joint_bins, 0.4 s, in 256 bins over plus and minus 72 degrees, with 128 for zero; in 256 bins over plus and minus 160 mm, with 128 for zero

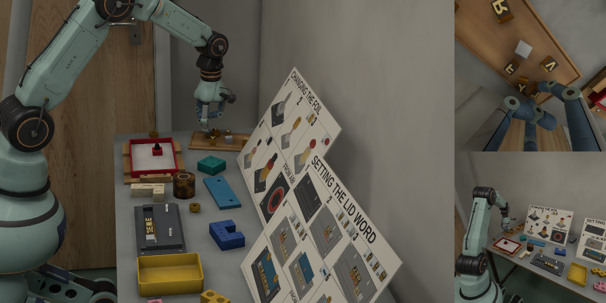R joints -24 22 92 -5 55 -156, 462 206 36, 0 1 -100, -100 -5 0, 34, tips 0 29 102, 20 11 147, -20 12 146. Torso joints 136. Base. Camera 183 -1805 901, 15 90 -42, 99 -16 1

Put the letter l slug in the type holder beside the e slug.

128 129 128 128 127 128 61 128 128 128 128 128 128 128 128 128 128 128 128 128
